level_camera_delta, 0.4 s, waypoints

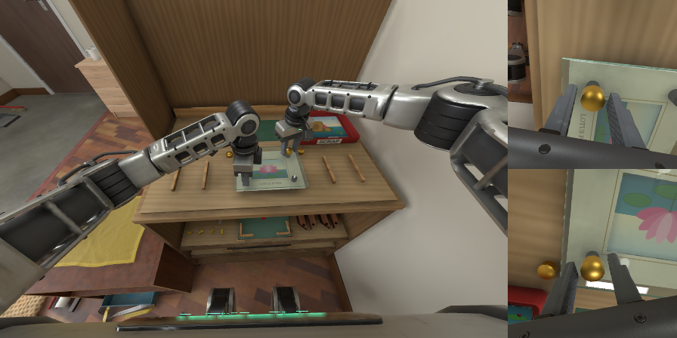R 125 423 431, 0 100 0, -90 0 -43, 36. L -23 423 314, 0 100 0, 6 0 100, 36. Base. Camera 1274, 0 78 63, 100 0 0

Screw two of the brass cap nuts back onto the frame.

R500500500500521500482 L500499500500522500482 B500500500
